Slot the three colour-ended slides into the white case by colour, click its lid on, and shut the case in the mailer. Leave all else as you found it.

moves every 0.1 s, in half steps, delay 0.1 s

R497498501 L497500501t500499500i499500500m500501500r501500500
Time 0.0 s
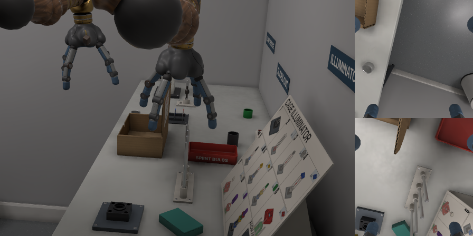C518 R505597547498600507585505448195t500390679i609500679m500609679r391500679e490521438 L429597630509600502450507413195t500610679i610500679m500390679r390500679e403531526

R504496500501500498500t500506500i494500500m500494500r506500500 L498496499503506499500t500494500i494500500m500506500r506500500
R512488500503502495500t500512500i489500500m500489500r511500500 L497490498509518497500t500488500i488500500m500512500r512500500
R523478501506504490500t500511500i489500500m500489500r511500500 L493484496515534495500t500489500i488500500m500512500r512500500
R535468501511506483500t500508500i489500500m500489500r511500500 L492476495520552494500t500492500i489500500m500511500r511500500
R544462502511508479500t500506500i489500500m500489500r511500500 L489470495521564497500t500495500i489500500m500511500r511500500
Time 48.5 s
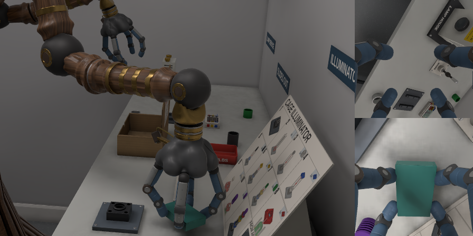C518 R513630476502600498600498492068t500455677i544507677m506542677r459494676e430561542 L452595717536592518517475595089t500555679i555500679m500445679r445500679e326558700

R549424450481474481500
R558426442478468478500m482480492r520521491
R557428446476466479500
R554436468473468480500t501515494m481480491r521521491
R547446499475468481500
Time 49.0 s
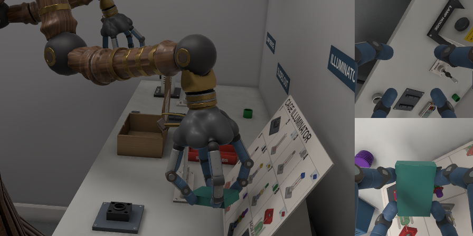C518 R528610461522596483596482521068t500455677i544506677m506542677r459494676e433560539 L452595717536592518517475595089t500555679i555500679m500445679r445500679e326558700

R533464545480468485500t501515494m480480491
R524478583484468490500
R517490608491468497500t501515494m479480491
R516494618494466500500
R513496619495466502500
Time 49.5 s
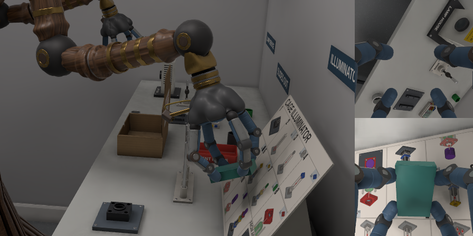C518 R537603480536591478583479552068t500455677i544506677m506542677r458494677e426563546 L452595717536592518517475595089t500555679i555500679m500445679r445500679e326558700

R513494619497468503500
R515494620497468501500
R515494620497466501500
R516494618497466503500
R516494618497466503500
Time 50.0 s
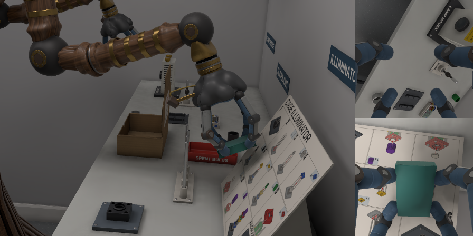C518 R542602513540591486563484576068t500455677i544506677m506542677r458494677e418565553 L452595717536592518517475595089t500555679i555500679m500445679r445500679e326558700

R516494618497466501500
R515494620498466499500
R515494620498468499500t501515494
R516494618497468501500t501515494
R516492618497466501500t501516494r521521491
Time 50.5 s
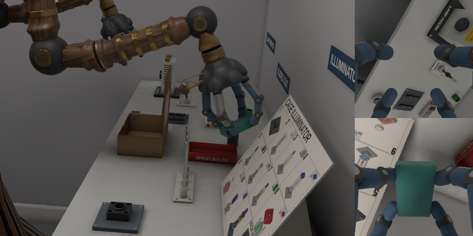C518 R547601546542591496536488593068t500455677i544506677m506542677r458494677e417565557 L452595717536592518517475595089t500555679i555500679m500445679r445500679e326558700

R516494618498466499500t501516494
R516494618496466499500t501516494
R516494618496466499500t501516494r520521491
R516492618497468497500t501516494
R512496617497468497500t501516494
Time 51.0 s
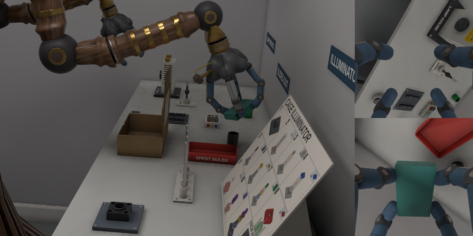C518 R552599580541591505505492600068t500455677i544506677m506542677r458494677e423564559 L452595717536592518517475595089t500555679i555500679m500445679r445500679e326558700

R505504614496466499500t501516494e530494504
R495514613496466499500t502516494
R483526609495468502500t502516494
R472534609493466508500t502516494
R469538608490466516500t502516494
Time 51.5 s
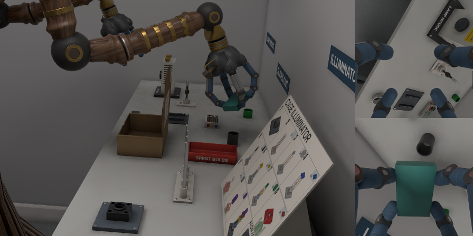C518 R551604612538592513474498596068t500455677i544506677m506542677r458494677e430562562 L452595717536592518517475595089t500555679i555500679m500445679r445500679e326558700

R471540608486466521500t502516494
R471540608484466526500t502516494
R471540608484468528500t502516494
R472538605484468526500t502516494
R473534596485468524500t502516494
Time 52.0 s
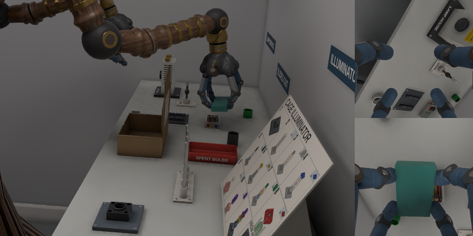C518 R543616642513599507445502583068t500455677i544506677m506542677r458494677e449555571 L452595717536592518517475595089t500555679i555500679m500445679r445500679e326558700

R478524575489476519500t502516494
R483514547493486513500t502516494
R491504520498492506500t502516494
Rt502516494
Rt502516494
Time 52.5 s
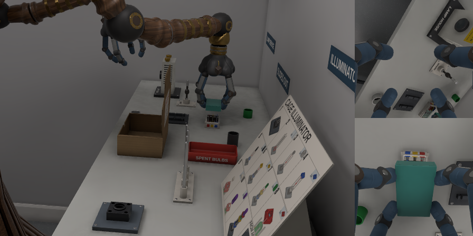C518 R538621657500600499432501573068t500455677i544506677m506542677r458494677e464545584 L452595717536592518517475595089t500555679i555500679m500445679r445500679e326558701

R499498496502502501500t502516494
R501502498t502516494
R501512498t502516494
R501524498502502501500t502516494
R499534497504502499500t502516494
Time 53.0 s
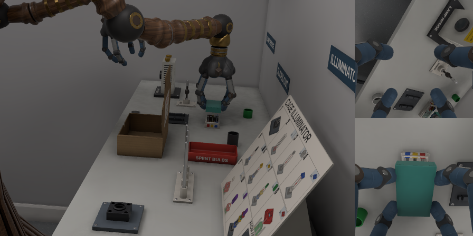C518 R538623656499600500432500574068t500455677i544506677m506542677r458494677e464545584 L452595717536592518517475595089t500555679i555500679m500445679r445500679e326558701

R499538496504502499500t502516494
R499534496t502516494
R499526497t502516494
R499522497t502516494
R498518499t502516494
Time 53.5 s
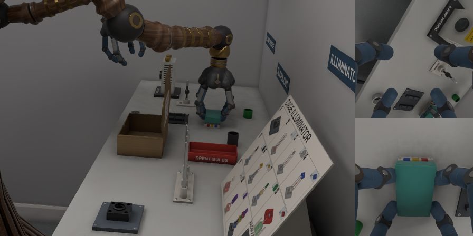C518 R539633656499600502433498574068t500455677i544506677m506542677r458494677e464545585 L452595717536592518517475595089t500555679i555500679m500445679r445500679e326558701

R498516499t502516494
R499520497t502516494
R499526497t502515494
R497532497i477493491m494479491r521506491
R497534497
